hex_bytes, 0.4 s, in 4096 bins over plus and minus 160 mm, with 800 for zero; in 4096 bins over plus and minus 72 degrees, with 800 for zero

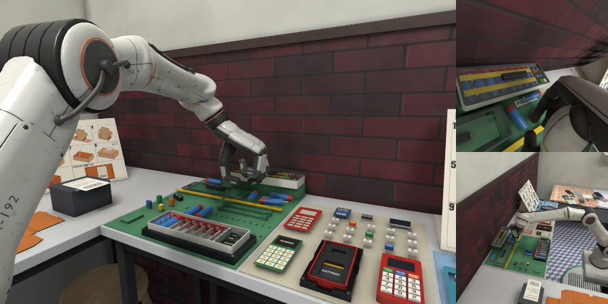R 38 256 771, -6 100 1, 100 6 6, 6, tips 24 47 155, 25 87 157, 9 62 105, -14 57 93, -30 55 84. Base. Camera 309, -1 20 98, 100 3 0

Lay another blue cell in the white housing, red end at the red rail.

8E090C8A18398209DBF50800800800800800800800800800800800800800800800800800800
